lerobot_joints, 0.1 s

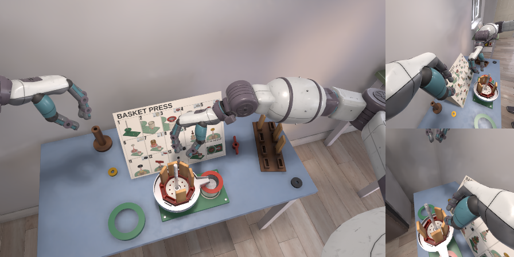R joints 98 46 -72 117 84 -50 41, 619 41 273, -31 45 -83, 80 60 2, 18, tips 21 39 153, 29 77 154, 6 77 154. L joints 127 58 -84 81 131 -80 -28, 737 293 463, -26 -24 -94, -50 86 -8, 16, tips 22 -40 153, 30 -76 155, 6 -76 154. Torso joints 442. Base. Camera 248 231 1018, 48 -28 -83, -48 -88 3
{"right_j1.pos": 97.9, "right_j2.pos": 46.3, "right_j3.pos": -72.1, "right_j4.pos": 117.1, "right_j5.pos": 84.3, "right_j6.pos": -50.2, "right_j7.pos": 41.1, "right_grip.pos": 15, "right_thumb_x.pos": 21.4, "right_thumb_y.pos": 38.9, "right_thumb_z.pos": 152.8, "right_index_x.pos": 29.4, "right_index_y.pos": 77.4, "right_index_z.pos": 154.3, "right_middle_x.pos": 5.5, "right_middle_y.pos": 77.2, "right_middle_z.pos": 154.4, "left_j1.pos": 126.6, "left_j2.pos": 57.9, "left_j3.pos": -83.5, "left_j4.pos": 81.5, "left_j5.pos": 131.1, "left_j6.pos": -79.5, "left_j7.pos": -27.6, "left_grip.pos": 14, "left_thumb_x.pos": 21.7, "left_thumb_y.pos": -39.8, "left_thumb_z.pos": 153.3, "left_index_x.pos": 30.2, "left_index_y.pos": -76.4, "left_index_z.pos": 154.5, "left_middle_x.pos": 6.2, "left_middle_y.pos": -76.4, "left_middle_z.pos": 154.3, "t1.pos": 442.0, "forward.pos": 0.0, "left.pos": 0.0, "turn_left.pos": 0.0}

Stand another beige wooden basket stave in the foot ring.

{"right_j1.pos": 96.1, "right_j2.pos": 51.6, "right_j3.pos": -69.9, "right_j4.pos": 116.2, "right_j5.pos": 93.1, "right_j6.pos": -51.3, "right_j7.pos": 29.9, "right_grip.pos": 15, "right_thumb_x.pos": 21.6, "right_thumb_y.pos": 38.8, "right_thumb_z.pos": 152.9, "right_index_x.pos": 29.3, "right_index_y.pos": 77.4, "right_index_z.pos": 154.2, "right_middle_x.pos": 5.5, "right_middle_y.pos": 77.2, "right_middle_z.pos": 154.4, "left_j1.pos": 126.5, "left_j2.pos": 57.9, "left_j3.pos": -83.6, "left_j4.pos": 81.4, "left_j5.pos": 131.1, "left_j6.pos": -79.5, "left_j7.pos": -27.7, "left_grip.pos": 14, "left_thumb_x.pos": 21.8, "left_thumb_y.pos": -39.6, "left_thumb_z.pos": 153.4, "left_index_x.pos": 30.2, "left_index_y.pos": -77.2, "left_index_z.pos": 154.6, "left_middle_x.pos": 6.3, "left_middle_y.pos": -76.8, "left_middle_z.pos": 154.3, "t1.pos": 442.4, "forward.pos": -0.1, "left.pos": 0.0, "turn_left.pos": 0.0}
